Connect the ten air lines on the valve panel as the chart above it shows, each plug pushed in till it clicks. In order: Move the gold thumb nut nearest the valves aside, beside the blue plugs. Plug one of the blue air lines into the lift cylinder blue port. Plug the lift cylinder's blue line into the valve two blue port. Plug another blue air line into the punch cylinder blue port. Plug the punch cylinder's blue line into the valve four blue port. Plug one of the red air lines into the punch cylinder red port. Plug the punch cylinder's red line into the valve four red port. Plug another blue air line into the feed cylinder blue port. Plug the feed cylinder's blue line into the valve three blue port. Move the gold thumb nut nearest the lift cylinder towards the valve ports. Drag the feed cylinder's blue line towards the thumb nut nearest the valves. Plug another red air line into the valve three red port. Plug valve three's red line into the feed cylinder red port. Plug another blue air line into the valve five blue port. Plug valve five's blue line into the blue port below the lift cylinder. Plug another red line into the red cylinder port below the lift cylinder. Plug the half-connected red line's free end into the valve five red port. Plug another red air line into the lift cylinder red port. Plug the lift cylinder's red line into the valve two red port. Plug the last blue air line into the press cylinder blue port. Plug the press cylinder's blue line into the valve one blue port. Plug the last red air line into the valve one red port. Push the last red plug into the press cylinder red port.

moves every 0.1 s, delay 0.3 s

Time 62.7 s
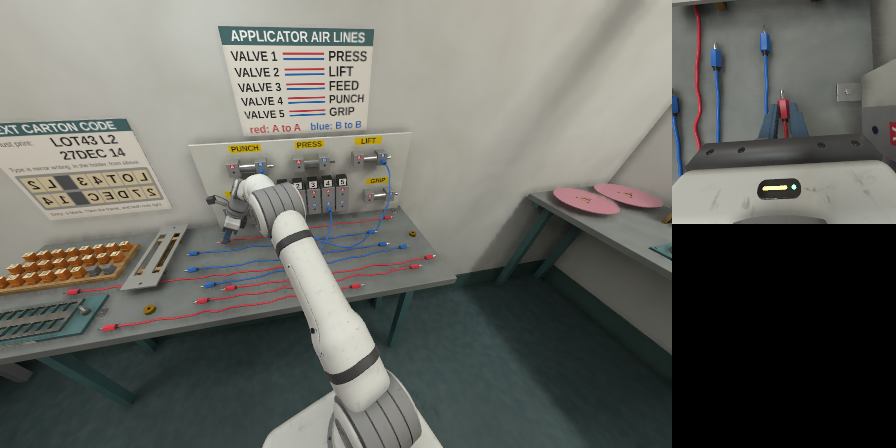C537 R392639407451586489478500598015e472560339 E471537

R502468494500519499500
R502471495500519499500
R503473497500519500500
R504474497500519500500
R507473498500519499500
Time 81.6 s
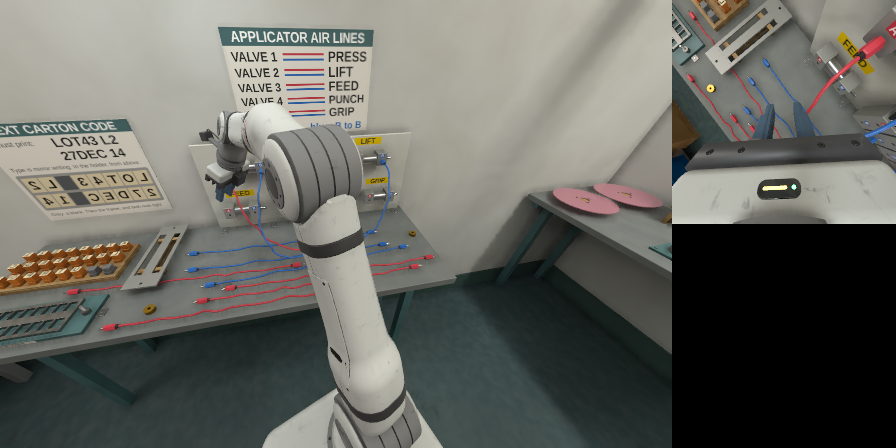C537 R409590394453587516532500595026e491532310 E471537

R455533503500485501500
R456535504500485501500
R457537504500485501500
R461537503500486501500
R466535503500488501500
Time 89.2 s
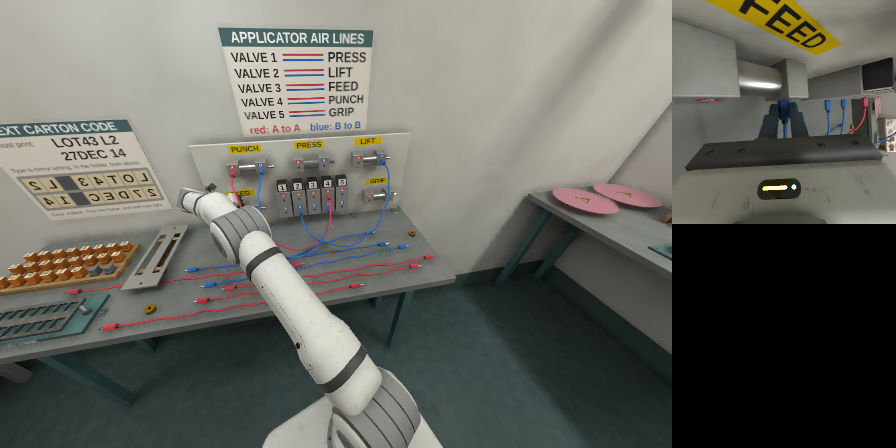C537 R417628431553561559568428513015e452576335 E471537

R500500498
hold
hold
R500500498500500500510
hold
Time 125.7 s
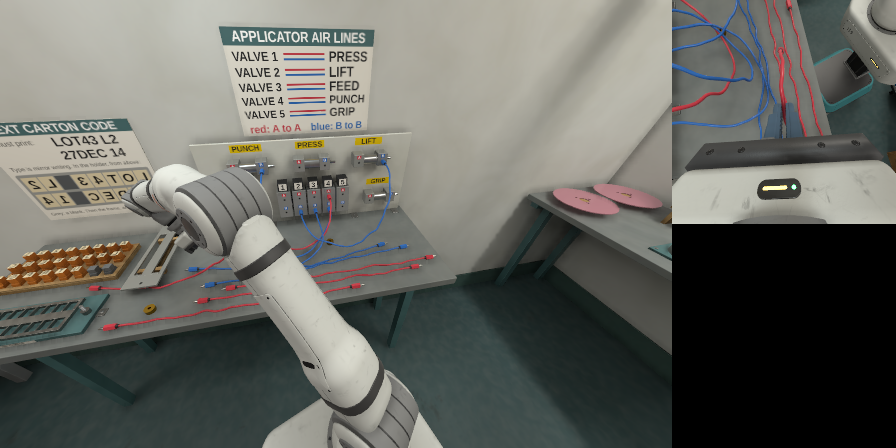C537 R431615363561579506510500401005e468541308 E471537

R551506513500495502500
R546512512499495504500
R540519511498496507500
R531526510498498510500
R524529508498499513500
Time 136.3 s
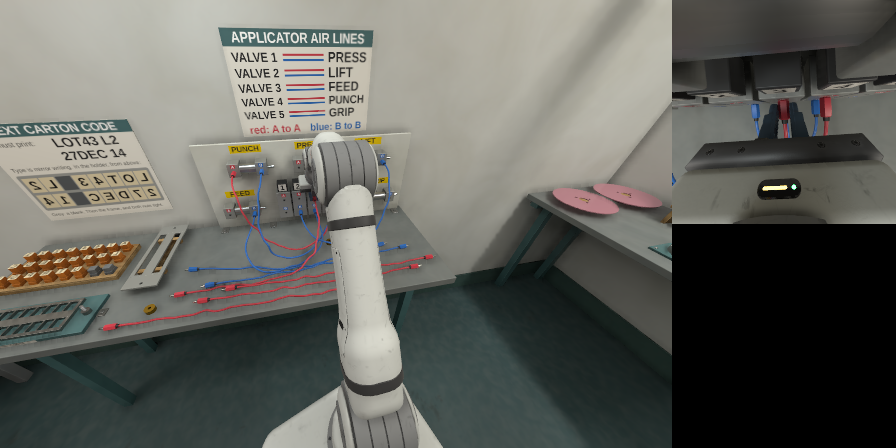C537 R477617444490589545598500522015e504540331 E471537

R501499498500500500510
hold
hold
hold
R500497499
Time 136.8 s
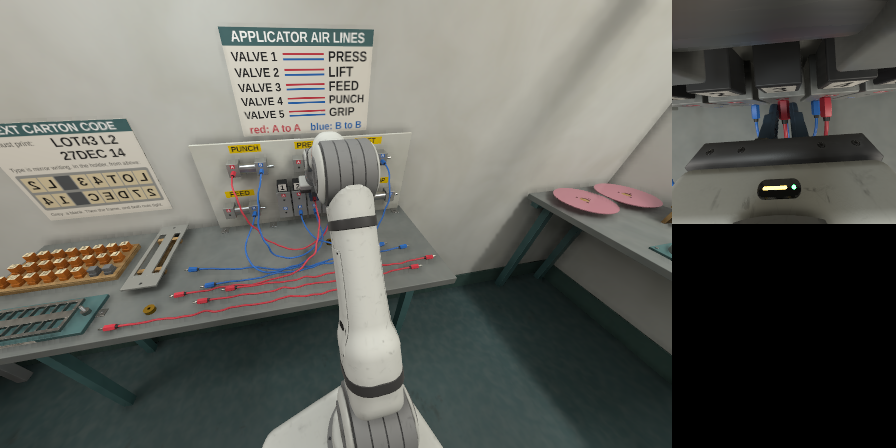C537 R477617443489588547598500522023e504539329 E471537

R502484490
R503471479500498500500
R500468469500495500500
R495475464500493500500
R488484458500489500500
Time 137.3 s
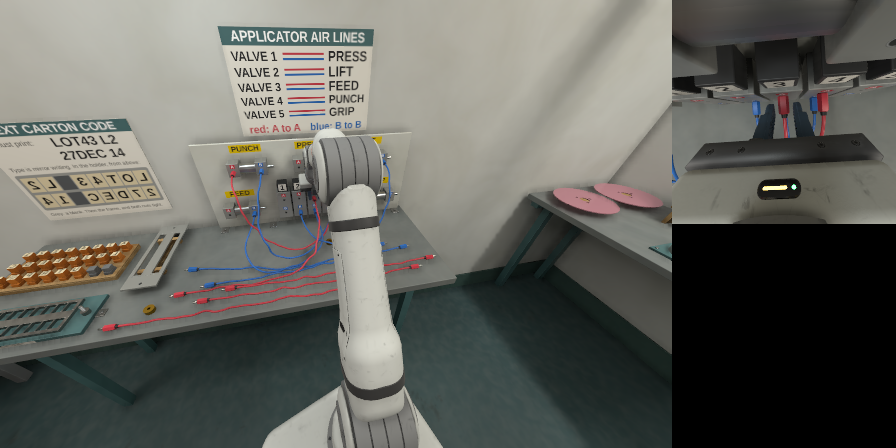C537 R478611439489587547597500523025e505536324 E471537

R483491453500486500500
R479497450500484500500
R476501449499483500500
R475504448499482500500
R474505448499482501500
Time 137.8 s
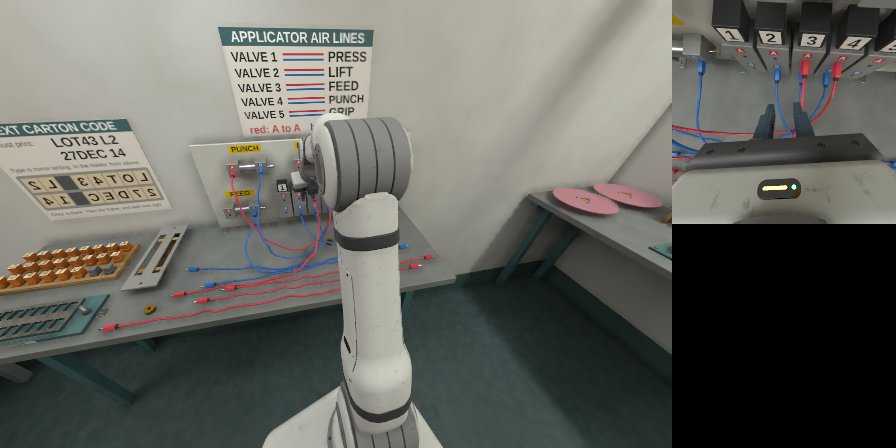C537 R471603416479587545590499543025e508526304 E471537

R472506450500482501500
R469507452500481500500
R464508455499480500500
R460508459499480500500
R456509465499481501500
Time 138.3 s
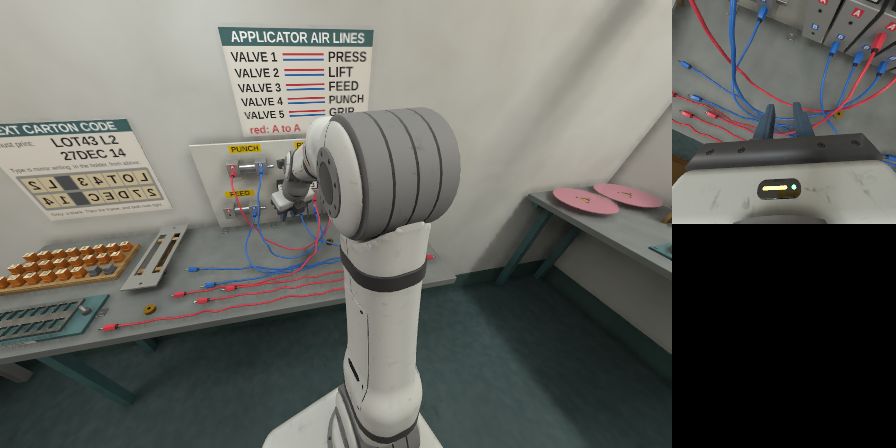C537 R457606389466587536571499570025e511522288 E471537

R452509471500481501500
R448510479500481501500
R445510485499481500500
R444510486499482500500
R444510485500482501500
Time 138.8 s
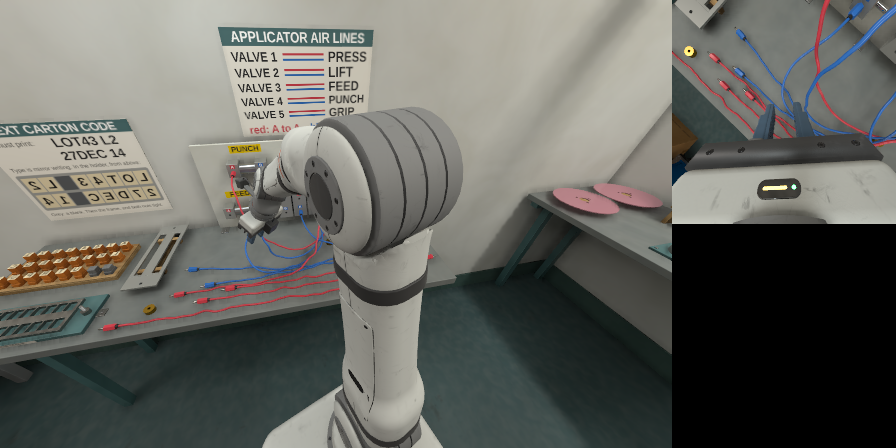C537 R437611372457587523546499589025e509522287 E471537

R445510483500482501500
R446510483499481501500
R446510481499481501500
R447511480500481501500
R450515479500481501500
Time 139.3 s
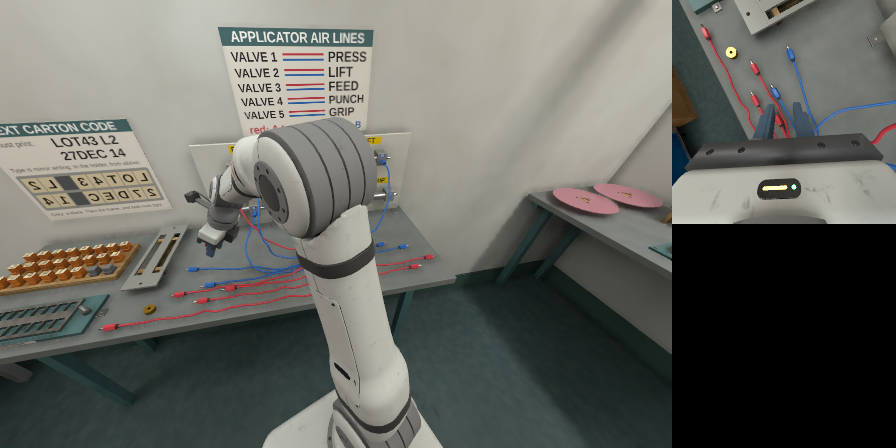C537 R405616362452587505511500599025e492527298 E471537

R455520481500483501500
R467526486500487501500
R479531492500491501500
R490535497499494501500
R497535499
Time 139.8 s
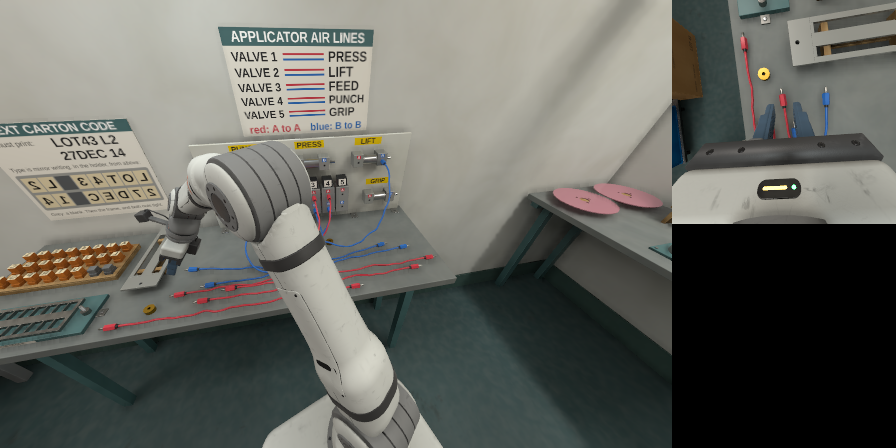C537 R383624352452587491481500598025e479534304 E471537

R501523500500499500500
hold
hold
hold
R499511500
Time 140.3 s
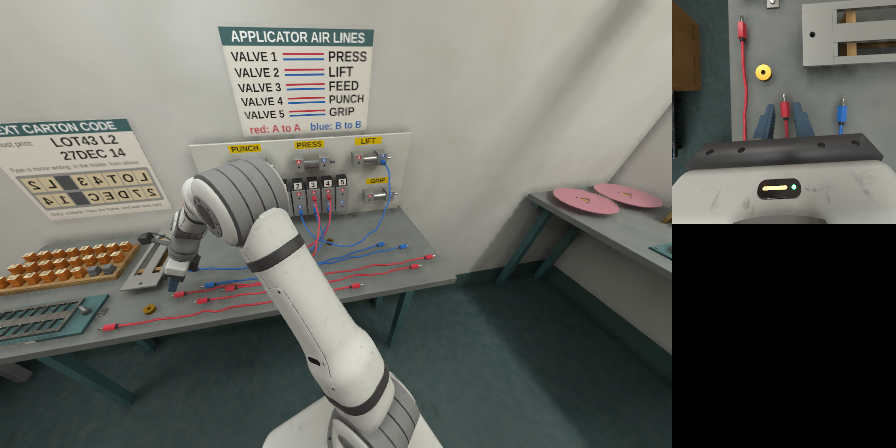C537 R379639351452587487474500597025e470541310 E471537

R499522499
R499523500500500501500
R500515500
R501510500
R500509500
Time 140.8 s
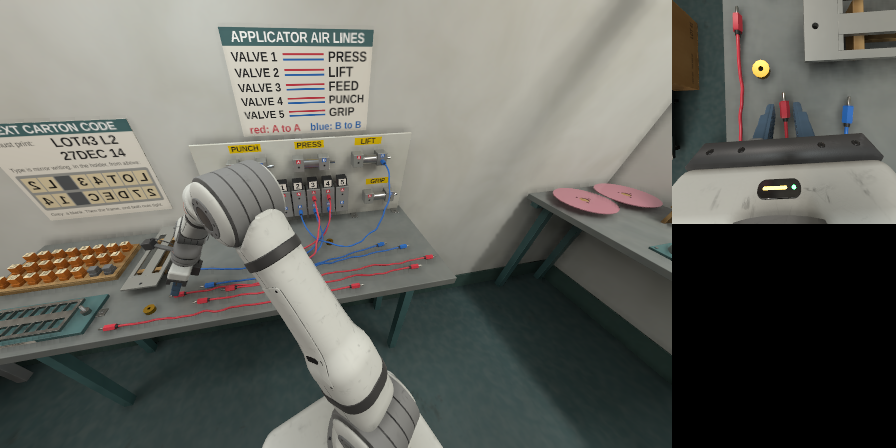C537 R379646351452587487474500597025e468543312 E471537

R500505500
hold
hold
R500500500500500500475
hold
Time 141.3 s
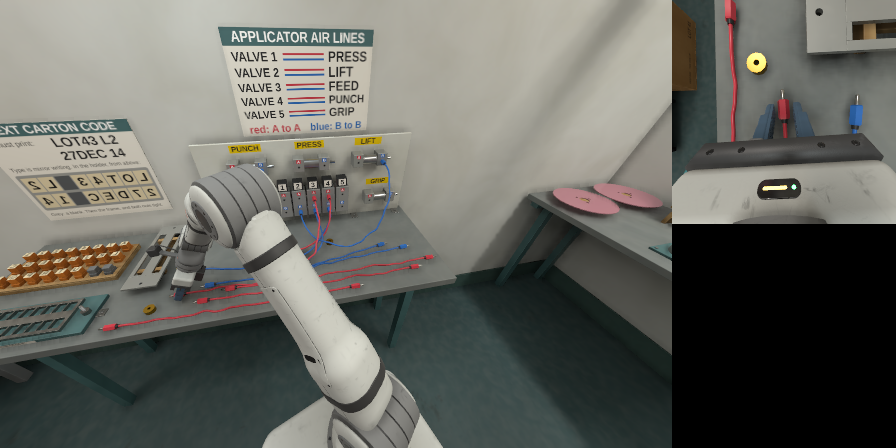C537 R378649351451586487474500597025e466544313 E471537

hold
hold
hold
hold
hold
hold
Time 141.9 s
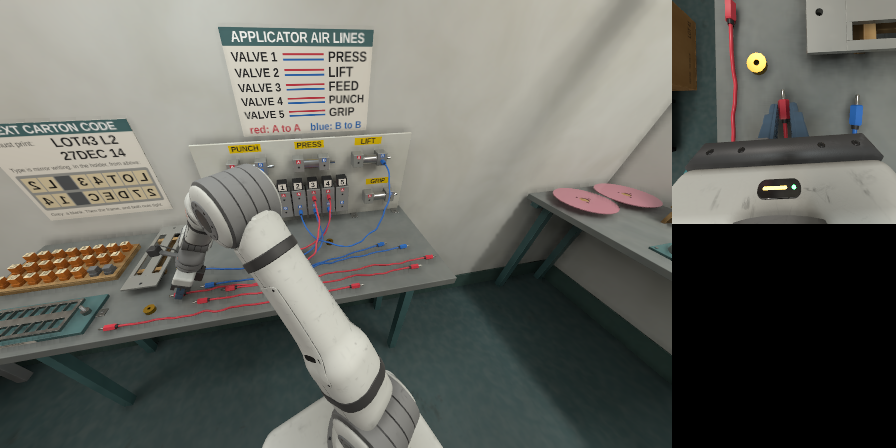C537 R378649351451586487474500597015e466544313 E471537

R500481500500502500500
R500462501500504500500
R503454506500509500500
R505461513500514499500
R507471519500517499500
R509479521500519500500
R509486522500520500500
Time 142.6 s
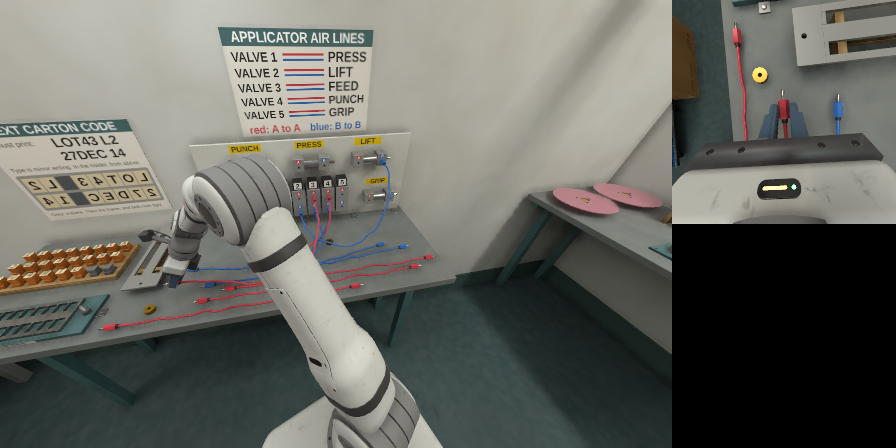C537 R380633354450586493487500599015e473538308 E471537

R509489523500520500500
R509491524501520499500
R510493525501520499500
R510494526500520500500
R510496527500520500500
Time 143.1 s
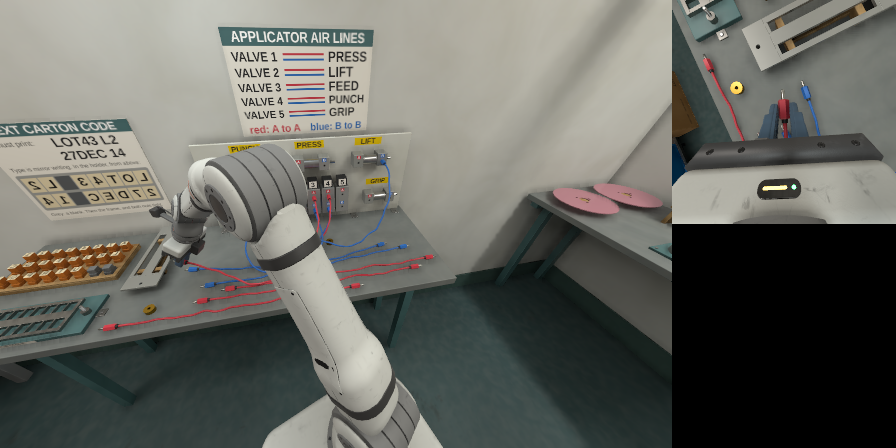C537 R384625366451587511522500597015e477535306 E471537

R510498527500520500500
R510499527500520499500
R510499526500520499500
R510499526500520500500
R510499524501520500500
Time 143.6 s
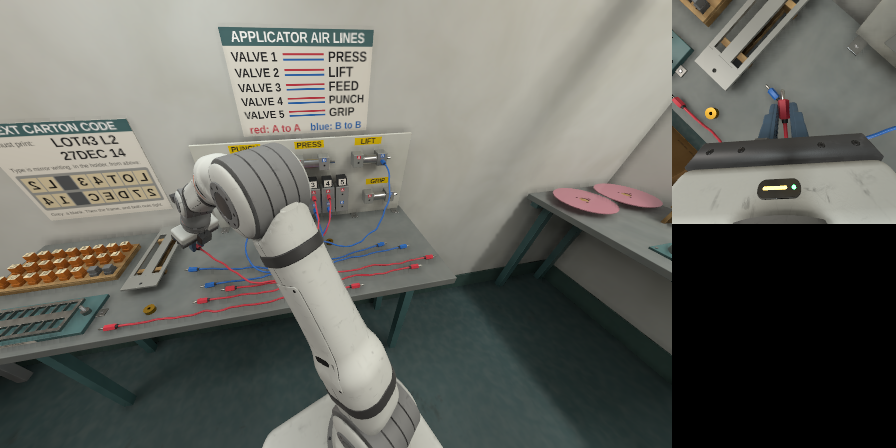C537 R389623380459587527556501583015e478536308 E471537

R511499523500520500500
R511499522500520499500
R511498522500520499500
R509499523500520500500
R508501526500519500500
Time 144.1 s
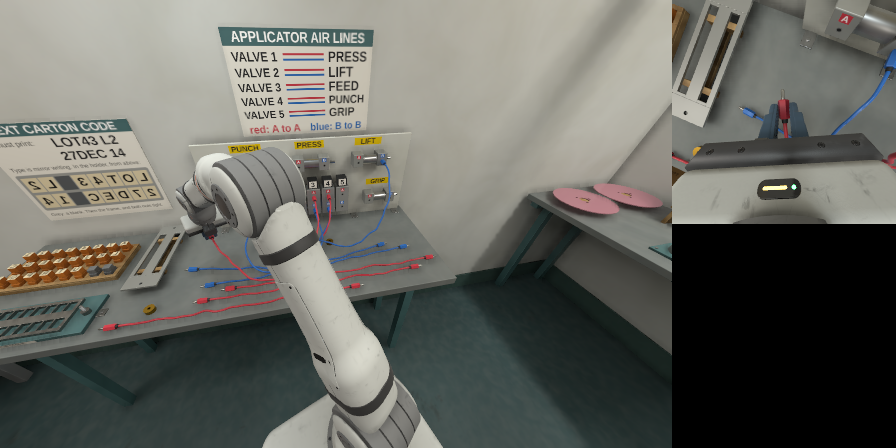C537 R395623393472587540582500557015e475538311 E471537

R505505531500517500500
R501509535500514500500
R496512537501510500500
R494513534501506500500
R496508521501503500500
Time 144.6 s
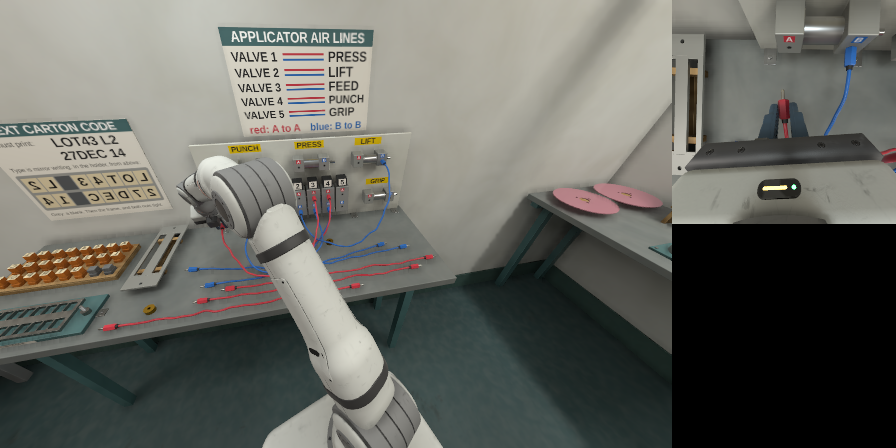C537 R398624406485587546595501530015e471543317 E471537

R499502508
R500498500
hold
R500500500
R499499504499501500500
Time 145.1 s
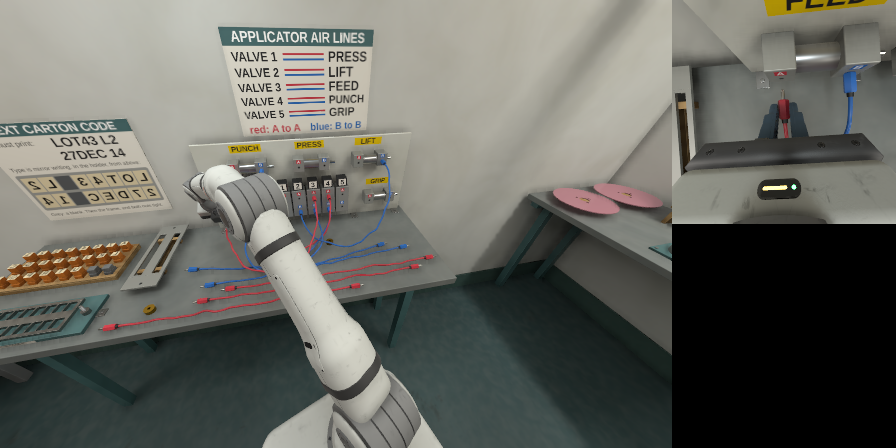C537 R396628418489587548598500522015e465553326 E471537

R498499508
R498500510500501499500
R498500509
R497500510
R498500511
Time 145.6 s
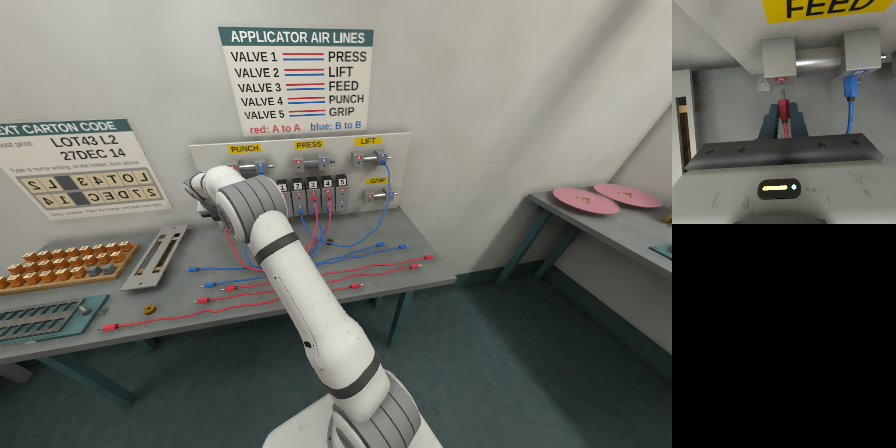C537 R396628420490587548598500521015e464556328 E471537

R498500511
R497500513
R497500512
R497500513
hold
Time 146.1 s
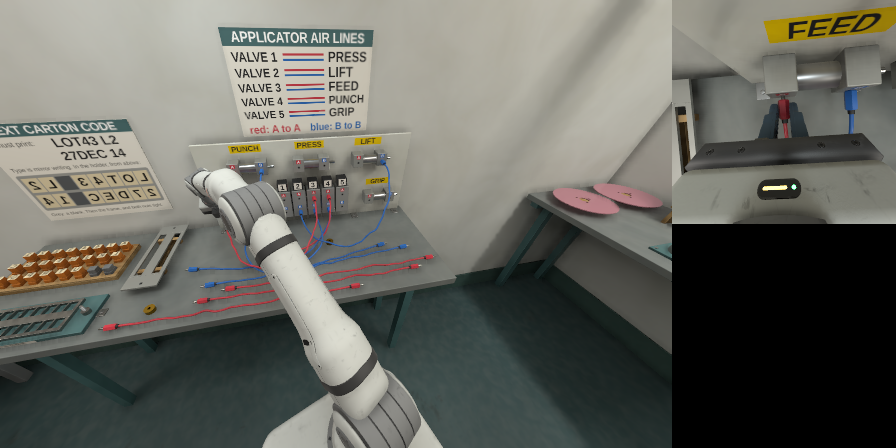C537 R394628425491588547598499520015e462561332 E471537

R498500508
R499500504
R500500499
R500500498
hold
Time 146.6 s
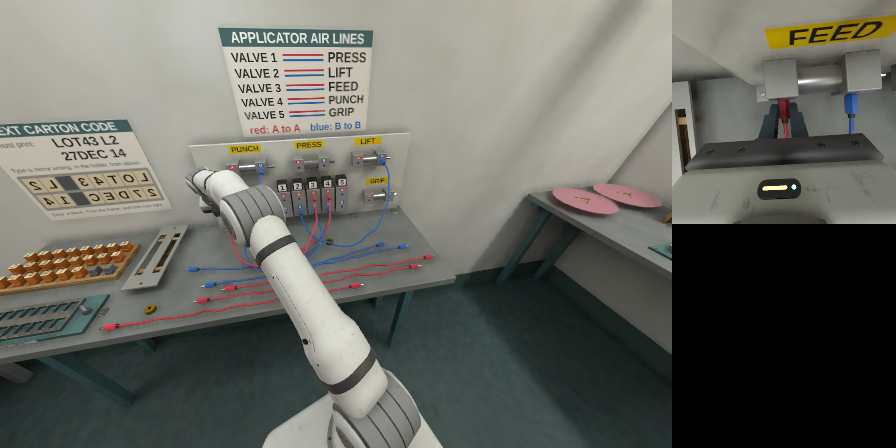C537 R394628426491588547598499520015e462562332 E471537

hold
R500499498499500500511
hold
hold
hold
hold
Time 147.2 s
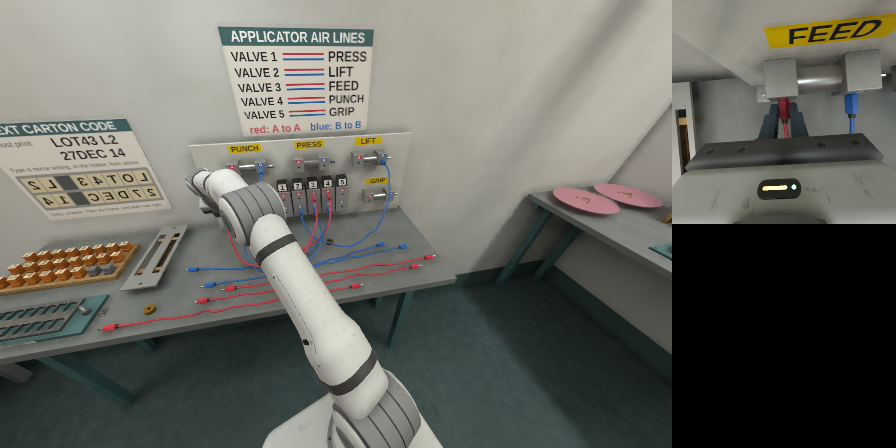C537 R394628425490587548598499520015e463560331 E471537

hold
R501498498
R503487489
R504476476500498500500
R506474461500494501500
R506481451500490500500
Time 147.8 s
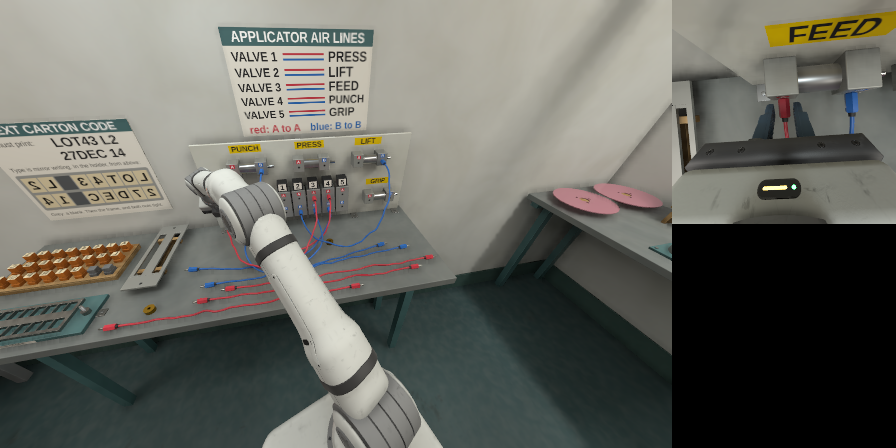C537 R394628425490587548598500520026e463560331 E471537

R503488451500485500500
R499492456500482500500
R495496464499480500500
R493497470499480500500
R495495469500481500500
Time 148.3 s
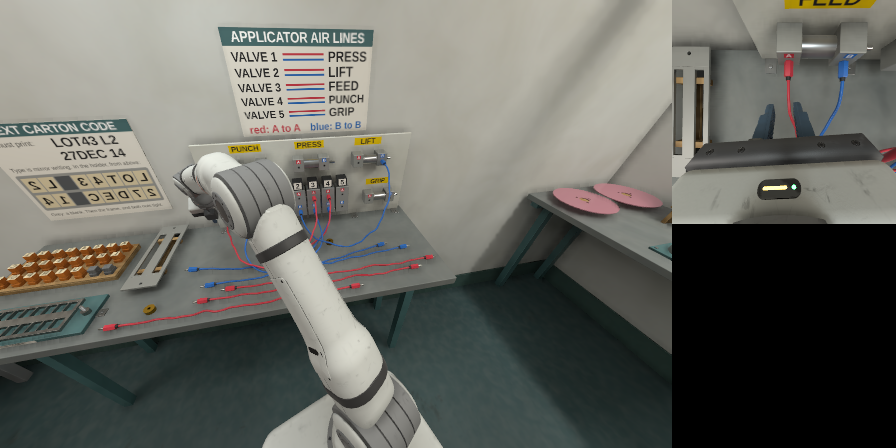C537 R397617403481587546593500538026e474540314 E471537

R499493467500482500500
R502495469499481501500
R503500475499480501500
R503504479500480500500
R502504479500480500500
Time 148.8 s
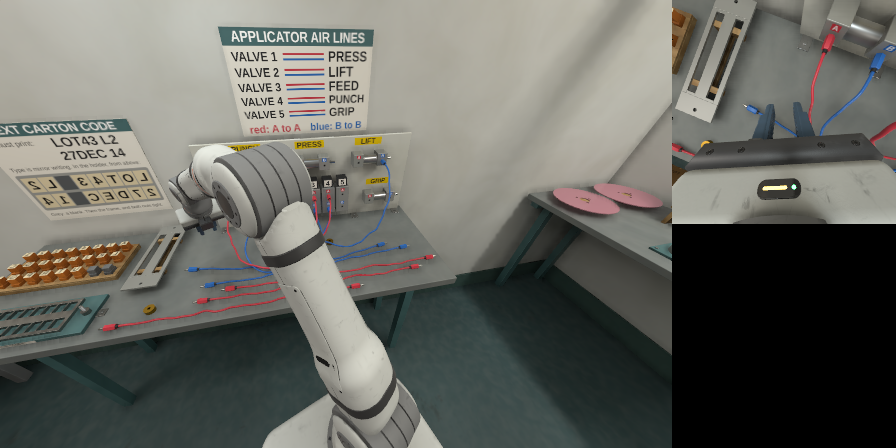C537 R395615385467587537574500567026e481533305 E471537

R502505479499480500500
R502506479500480500500
R501506480500480500500
R501505482500480501500
R501505484499480501500
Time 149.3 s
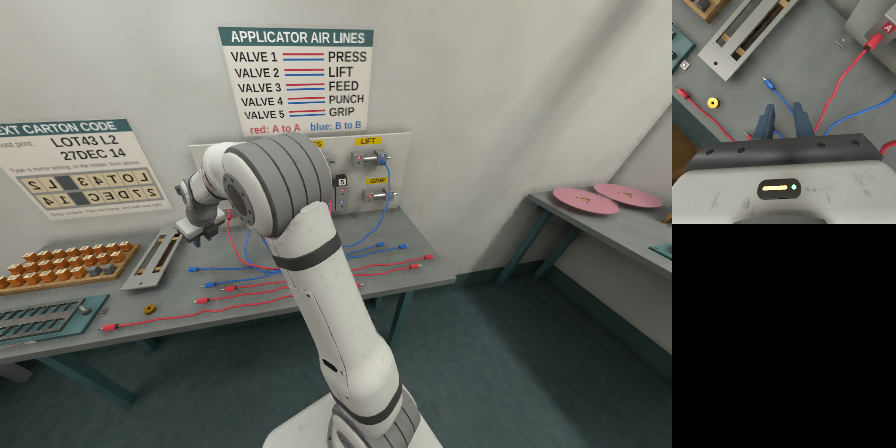C537 R397617373456587522545500590026e486530302 E471537

R501505485499480500500
R501507486500480500500
R501511487500480500500
R502521490500482500500
R501531493500485500500
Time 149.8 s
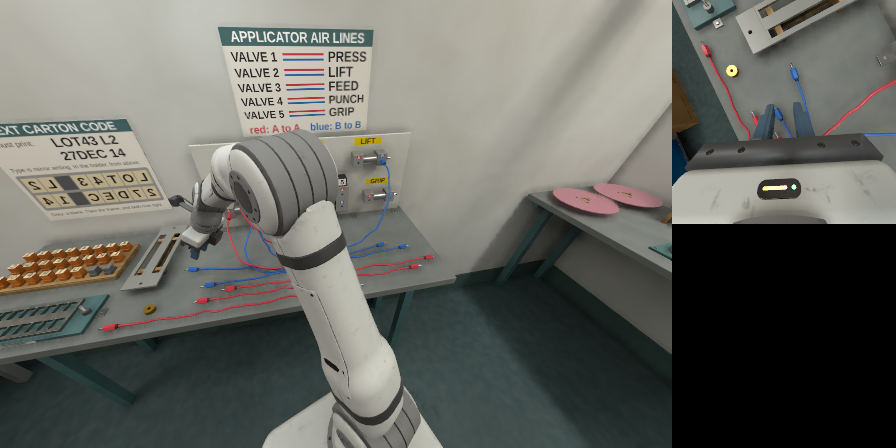C537 R397620365451587506513501599026e486530303 E471537

R501537496500488500500
R500536498500492500500
R500523500500496501500
hold
R501500499500500500500
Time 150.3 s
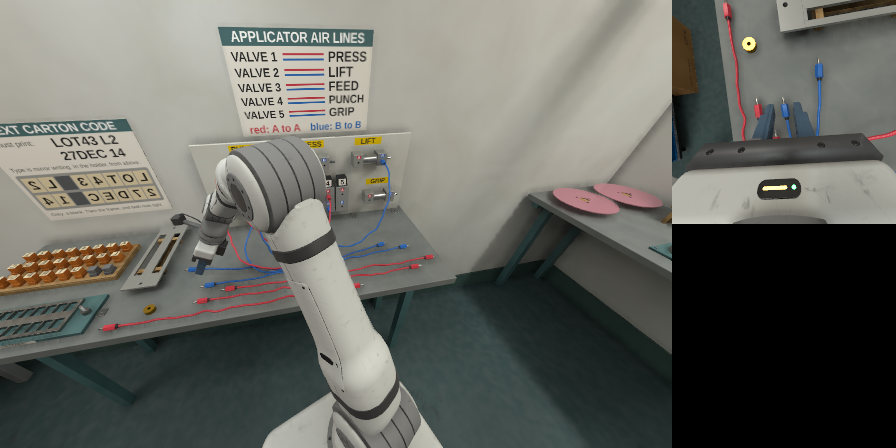C537 R398635360451587490481500598026e481536310 E471537

hold
R500502500
R501511500500497500500
R501520499500495500500
R500522499500496499500
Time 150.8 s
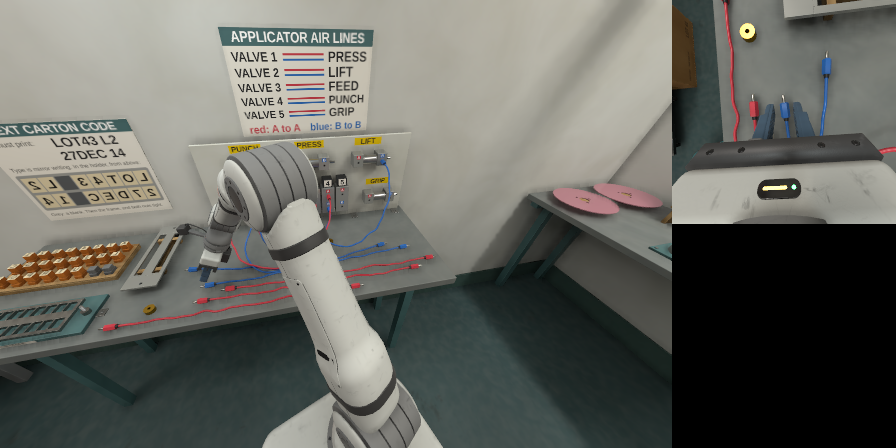C537 R398639360451587489479500598026e480536311 E471537

R500516500500498500500
R500512500500499500500
R501510500
hold
R500501500
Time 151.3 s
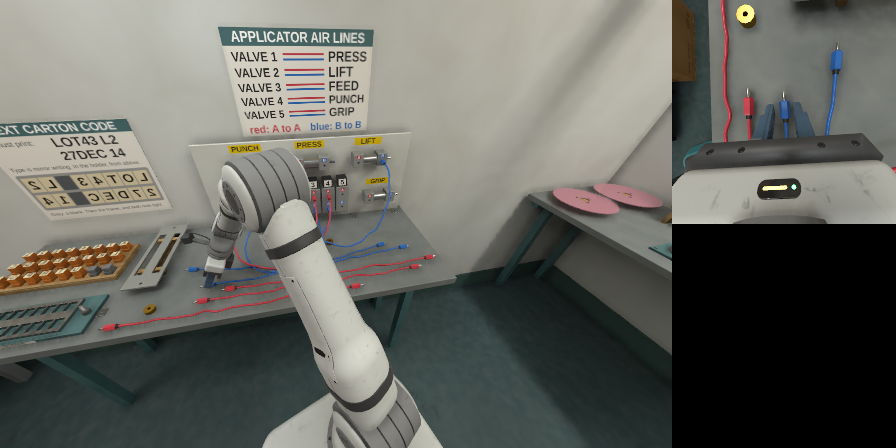C537 R398647360452587486473500596026e476540316 E471537

R500500500
R500500500500500500474
hold
hold
hold
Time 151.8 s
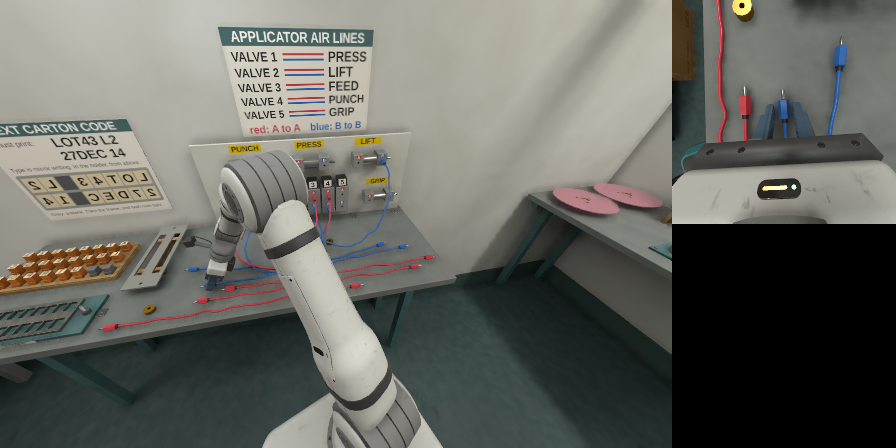C537 R398650360452587486473500596026e476541316 E471537

hold
hold
hold
hold
R500481500500501500500
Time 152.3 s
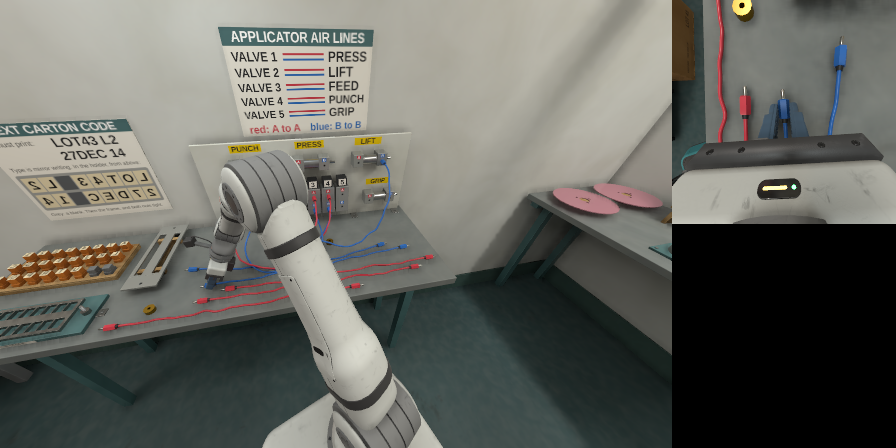C537 R398649360452587486473500596015e476541316 E471537

R501462501500502500500
R506453504500505500500
R512456508499508500500
R518456513499512500500
R523454516499515500500
R527454518498517500500
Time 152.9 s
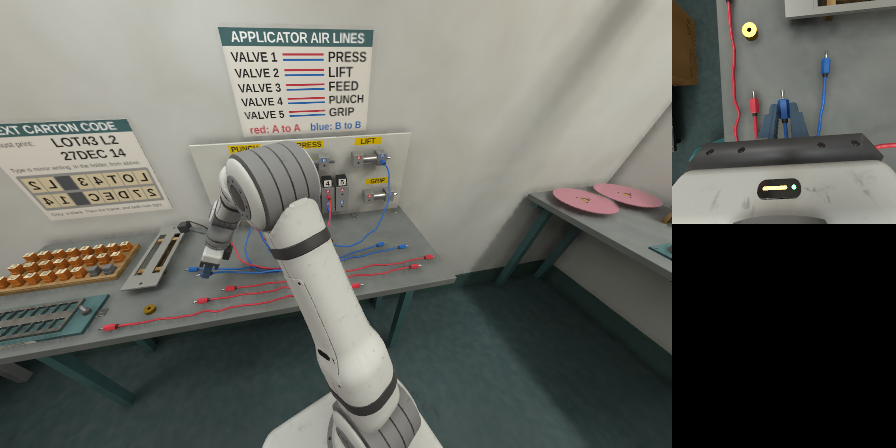C537 R400635361452587489479500598015e481536311 E471537

R529455521498518500500
R530457522498519499500
R532458522499519499500
R534461522499519500500
R537464523499520500500
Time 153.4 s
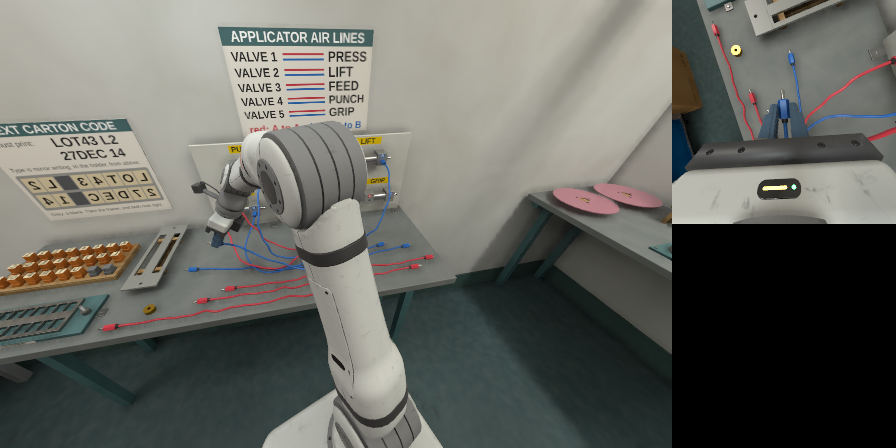C537 R415608372450587503512504599015e496527301 E471537

R539469524498520500500
R541474524498519500500
R544479525499519500500
R547484525499520500500
R550490525499520500500
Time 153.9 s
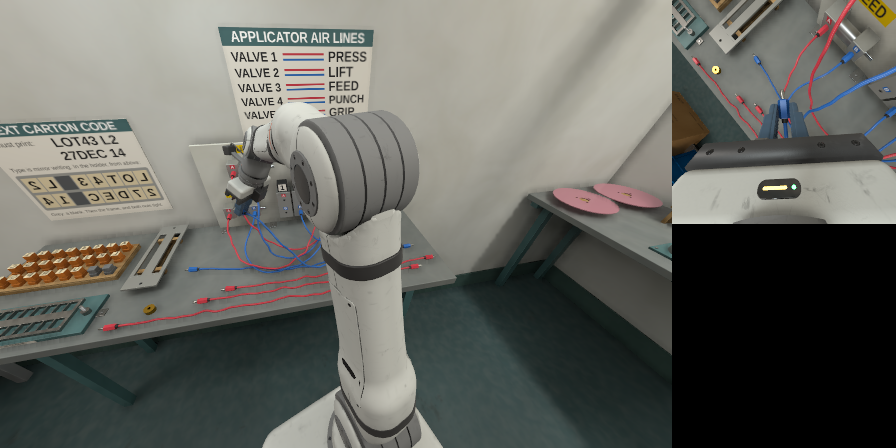C537 R435590385453587518546507588015e506524294 E471537

R552496526499519500500
R552502526499519500500
R552508526499518501500
R551515525499517501500
R549521525499516500500
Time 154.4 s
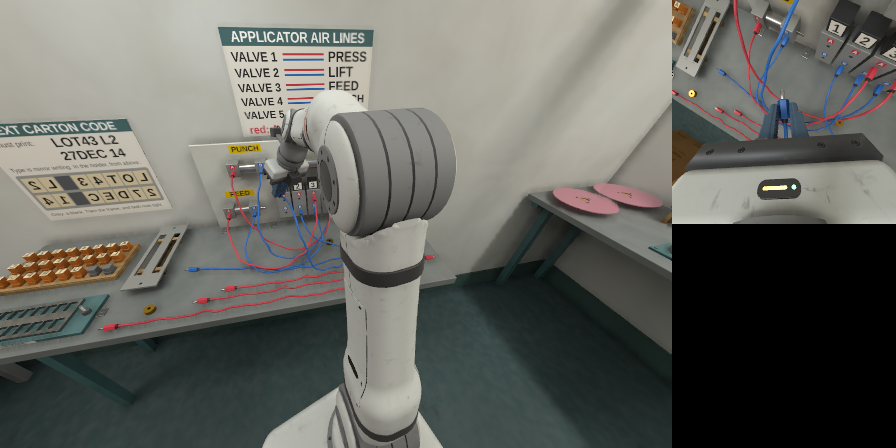C537 R461586398461587531574509566015e511523293 E471537

R546526524499515500500
R544531523500513500500
R542535522500512500500
R538538521500511500500
R536540521500510500500
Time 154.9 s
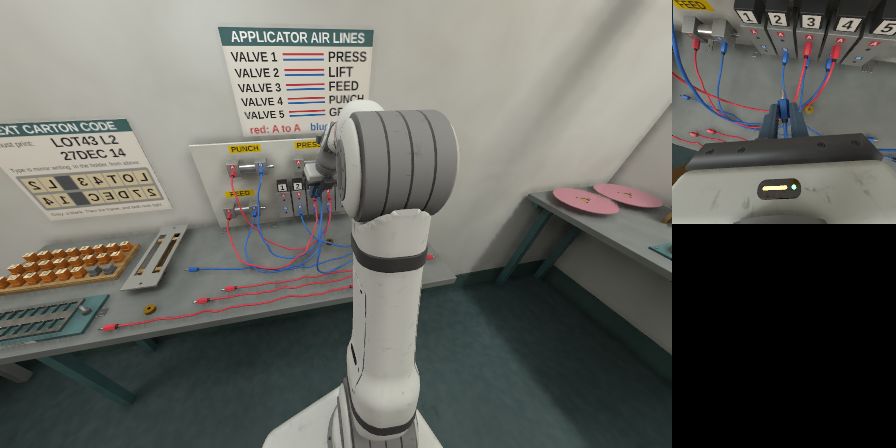C537 R487597412469587539590512543015e514524299 E471537

R534541522500509500500
R530539524500508500500
R525535525500507500500
R517530527500506500500
R508525529500504500500
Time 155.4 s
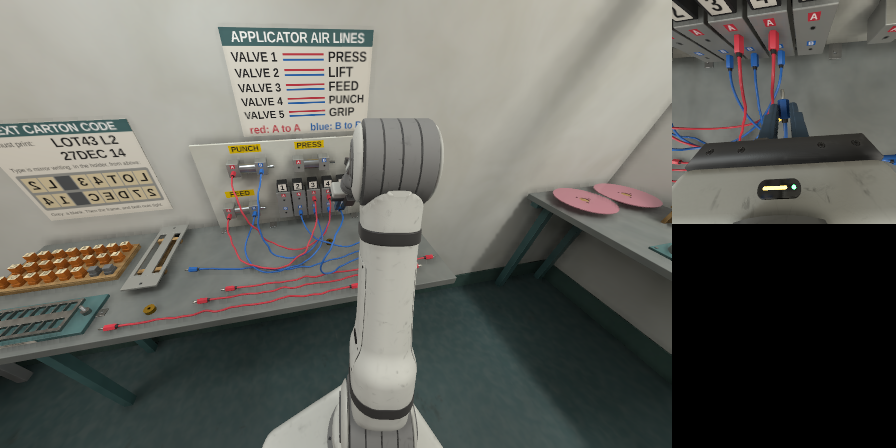C537 R505618424476587544596513526015e518530314 E471537

R499520532
R494514532
R495508520
R498502507
hold
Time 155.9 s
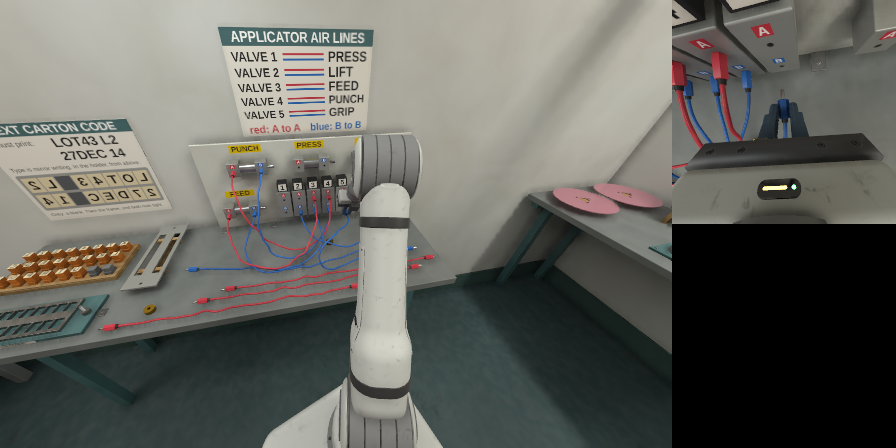C537 R509630438479587544597513521015e519537328 E471537

hold
hold
hold
hold
hold
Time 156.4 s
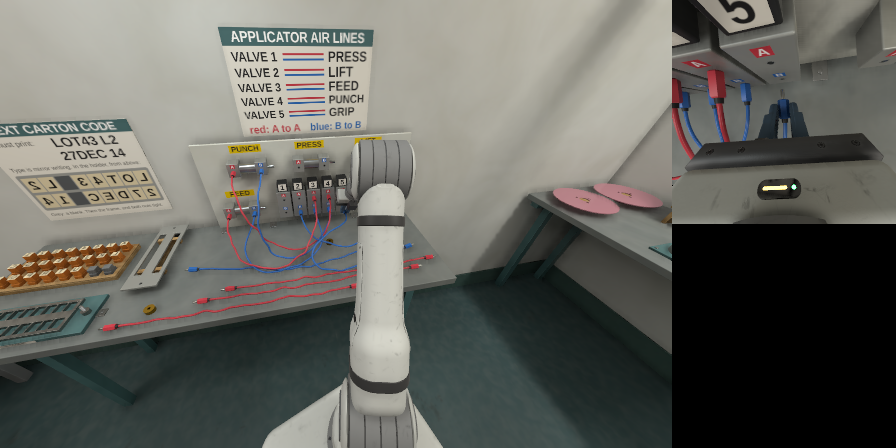C537 R508631442479587545597513521015e519540332 E471537

hold
hold
hold
hold
hold
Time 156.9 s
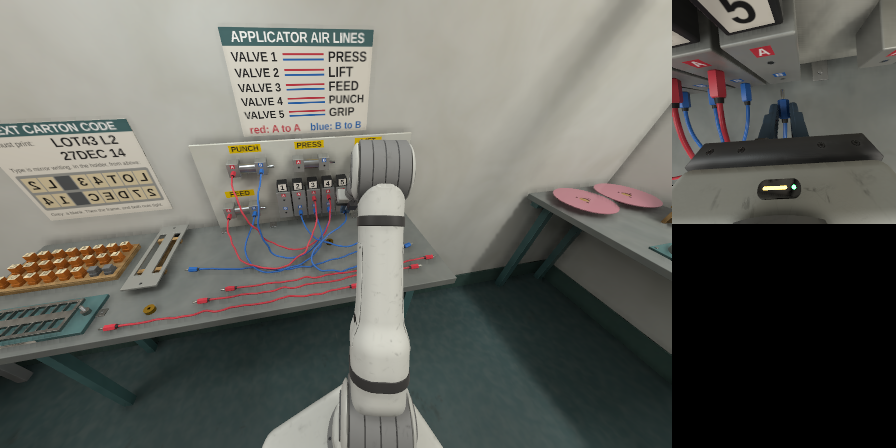C537 R508631442479587545597513521015e519540332 E471537

hold
hold
hold
hold
hold
